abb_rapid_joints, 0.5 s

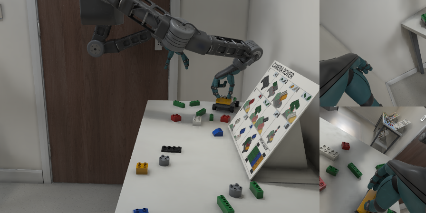R joints 54 21 -59 52 78 -110 -136, 519 -212 78, -1 -2 -100, -96 30 0, 30, tips 13 21 126, 23 63 125, 7 69 128, -10 40 66. L joints -27 11 -4 139 1 -74 11, 361 232 121, 1 0 -100, -100 0 -1, 96, tips 15 12 123, 21 -106 124, 4 -106 125, -13 -107 122. Torso joints 384. Base. Camera 158 -1616 449, 6 96 -29, 100 -6 1
T_ROB_R: MoveAbsJ [53.5,21.3,-58.6,51.8,78.3,-109.5,-136.2], vmax, fine, tool0;
T_ROB_R: g_MoveTo 30.4;
T_ROB_R: Set_thumb [13.4,20.8,125.7];
T_ROB_R: Set_index [23.3,63.2,125.4];
T_ROB_R: Set_middle [7.0,69.1,127.9];
T_ROB_R: Set_ring [-9.7,39.9,66.1];
T_ROB_L: MoveAbsJ [-27.3,10.9,-3.5,139.1,1.2,-73.9,11.1], vmax, fine, tool0;
T_ROB_L: g_MoveTo 96.0;
T_ROB_L: Set_thumb [15.0,12.0,123.1];
T_ROB_L: Set_index [21.1,-105.7,124.2];
T_ROB_L: Set_middle [4.0,-106.2,125.3];
T_ROB_L: Set_ring [-12.6,-106.9,121.5];
Set_torso [384.4];
Set_base [0.0,0.0,0.0];

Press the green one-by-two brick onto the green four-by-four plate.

T_ROB_R: MoveAbsJ [54.9,22.6,-60.3,53.8,81.0,-109.9,-134.6], vmax, fine, tool0;
T_ROB_R: g_MoveTo 17.9;
T_ROB_R: Set_thumb [15.4,29.8,124.7];
T_ROB_R: Set_index [23.2,63.1,125.5];
T_ROB_R: Set_middle [6.7,62.7,125.1];
T_ROB_R: Set_ring [-9.7,39.7,65.5];
Set_base [-0.2,0.0,0.0];
